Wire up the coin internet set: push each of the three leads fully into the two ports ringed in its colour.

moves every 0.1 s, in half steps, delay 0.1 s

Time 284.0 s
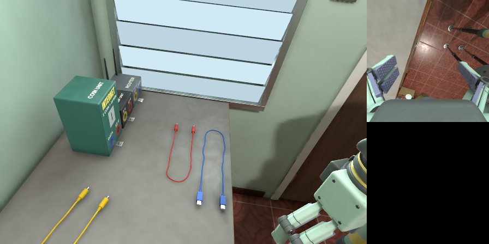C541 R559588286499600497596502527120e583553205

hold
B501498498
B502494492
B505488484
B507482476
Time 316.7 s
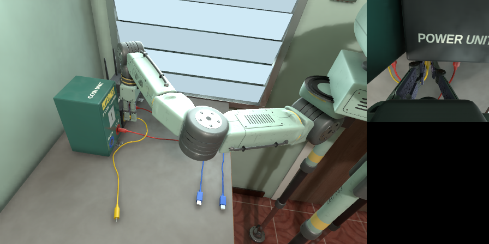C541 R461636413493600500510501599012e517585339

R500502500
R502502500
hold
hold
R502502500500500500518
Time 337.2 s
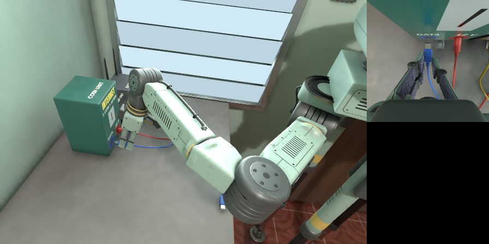C541 R464635378472596504513500599016e538587307

R488500502
R488500502
R488500500500500502500e497490505
R490500500e497492505
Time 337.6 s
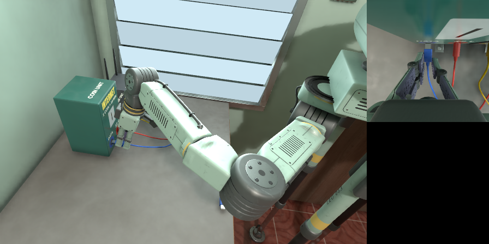C541 R461635378472596504513500599016e537587308

R488500502
R484500503501498504500
R482500503
R484500501
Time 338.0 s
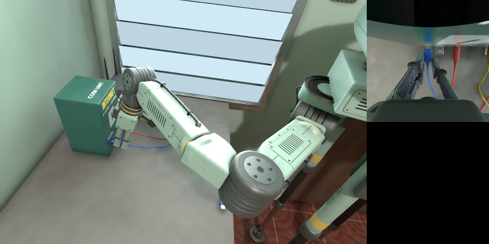C541 R460635378472596504512500599016e536586309

R482502501501500506500
R480502502
R478502502
R480502502
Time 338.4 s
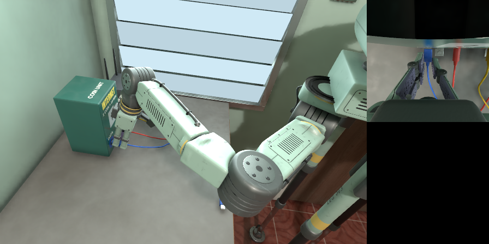C541 R458635378472596504512500599016e536587309

R480502502501500506500
R476502502
R474504503
R474502503
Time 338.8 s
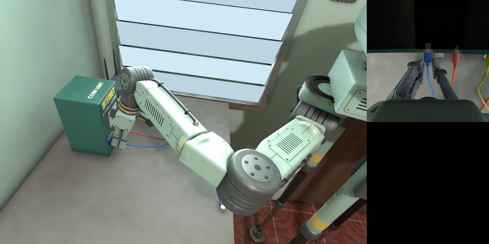C541 R458635378472596504512500599016e535587310

R474502503
R472502503
R498504500500500500500
hold
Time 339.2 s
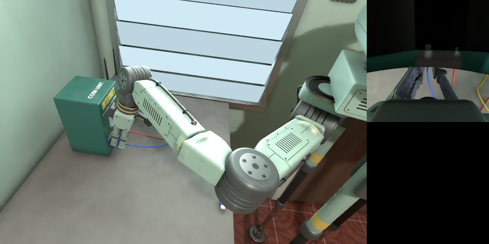C541 R457635379473596503512500599016e534587311

hold
hold
hold
hold
R498504500
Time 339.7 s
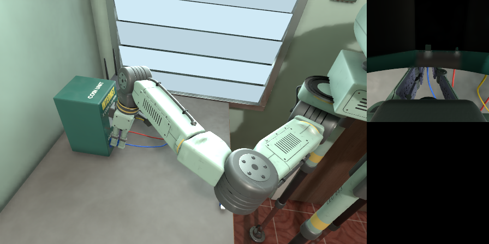C541 R457635379473596503512500599016e535587310

R500504500
hold
hold
R502504500500500500517
hold
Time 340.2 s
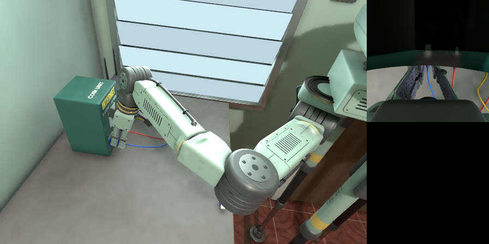C541 R457635379472596503512500599016e535587310

hold
hold
hold
hold
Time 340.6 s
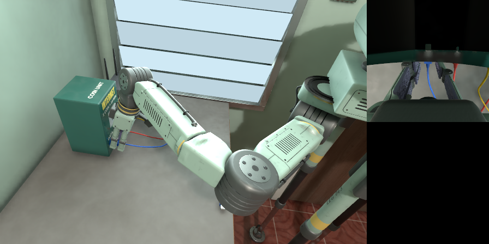C541 R457636378472596503512500599033e535587310

R502488500
R508468499
R524454496502496500500
R545454490502488500500e527472479
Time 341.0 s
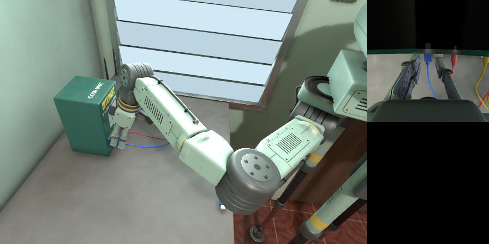C541 R459631378472596504511500599033e535586310

R563456480504480499500e541468468
R584456470504474501500
R597456463504470501500
R600462459504470501500e573478454
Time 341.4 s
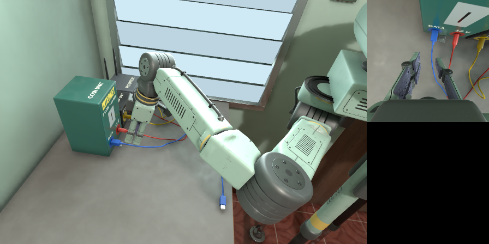C541 R473622374471596502496497600033e544580303

R602466456506466501500e579480455
R601472455508458500500e584482458
R603478452510448500500
R603484452514438499500
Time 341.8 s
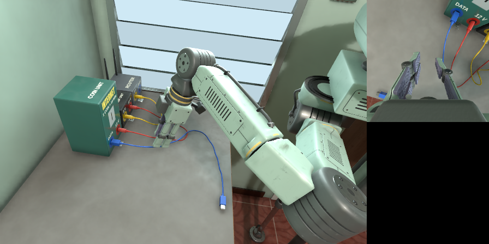C541 R495615364469595498469492595033e560577293

R599490453516432497500e592492470
R595494454514428497500e592484479
R595488452509426494500e589474485
R594478450504428491500e584464494
